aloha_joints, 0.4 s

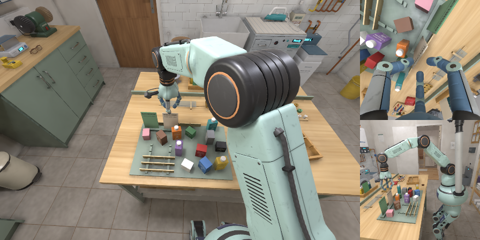R joints -29 35 73 -4 66 31, 513 286 185, 0 -1 -100, 100 0 0, 32, tips 0 -24 146, 21 12 146, -21 12 147. Torso joints 288. Base. Camera 47 214 683, 62 3 -78, 5 -100 0
[-0.513, 0.610, 1.270, -0.073, 1.155, 0.534, 0.22, 0.000, -0.024, 0.146, 0.021, 0.012, 0.146, -0.021, 0.012, 0.147, 0.288, 0.000, 0.000, 0.000]

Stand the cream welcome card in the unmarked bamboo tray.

[-0.506, 0.631, 1.257, -0.063, 1.163, 0.524, 0.22, 0.000, -0.024, 0.146, 0.021, 0.012, 0.146, -0.020, 0.012, 0.146, 0.288, 0.000, 0.000, 0.000]
